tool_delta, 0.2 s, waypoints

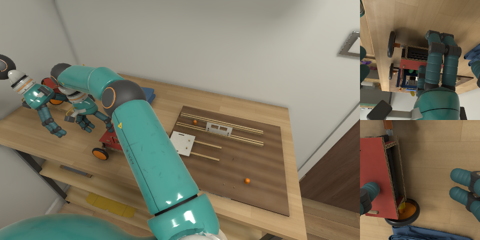R -298 549 493, 19 98 -5, -94 20 28, 79, tips 0 -54 140, 12 41 143, -12 42 143. L -379 482 481, 57 82 -5, 9 0 100, 120, tips 0 69 145, 12 -68 146, -12 -68 146. Base. Camera 621, 2 71 71, 100 -3 0

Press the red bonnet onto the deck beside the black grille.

R500502498494501500480t500521502i500500499m500500500 L500502500500500500499t500500500i500500500m500500500 B500500500
